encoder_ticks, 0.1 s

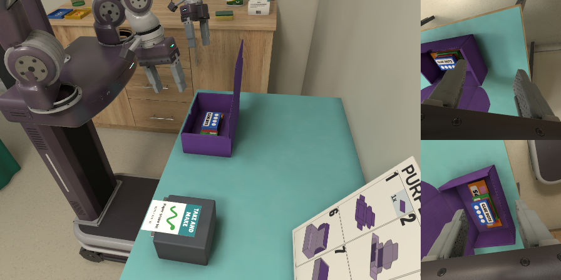R joints -24 -8 25 126 -11 27 -47, 331 -90 214, 21 0 -98, -96 17 -20, 64. L joints 26 -4 31 119 36 40 -82, 342 232 199, 16 -35 -92, 47 85 -24, 64. Torso joints 655. Base. Camera 572 -717 599, -16 73 -66, 98 18 -4
1777,1953,2330,3487,1923,2351,1513,64,2344,2004,2405,3397,2461,2505,1116,64,655,0,0,2048

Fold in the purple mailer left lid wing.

1777,1963,2338,3491,1914,2330,1524,64,2344,2015,2414,3399,2477,2488,1096,64,671,0,0,2048
